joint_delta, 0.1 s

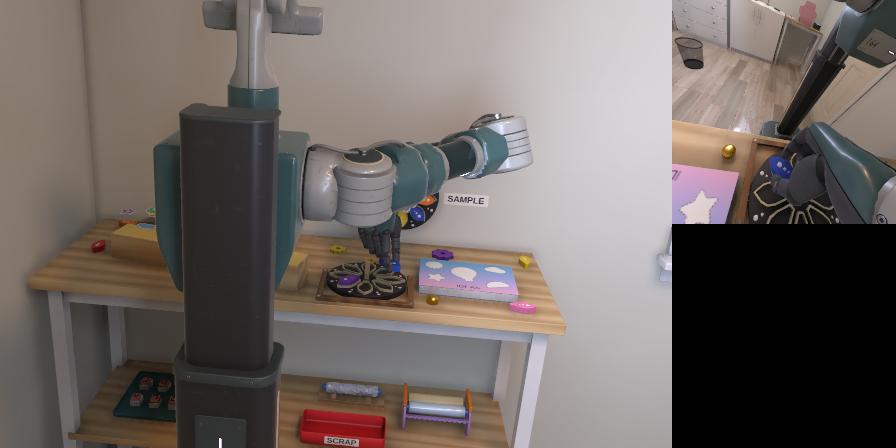R joints 99 48 -116 96 -59 98 67, 411 -232 68, -6 -24 -97, -94 33 -2, 13, tips 15 28 124, 15 66 125, 7 45 64, -10 42 57, -22 41 52. Torso joints 634. Base. Camera -934 -203 639, 94 7 -34, 9 -99 5

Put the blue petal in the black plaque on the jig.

R485517503511519458555487t500505499i501495499m500500500r500500500l501499500 B500500500
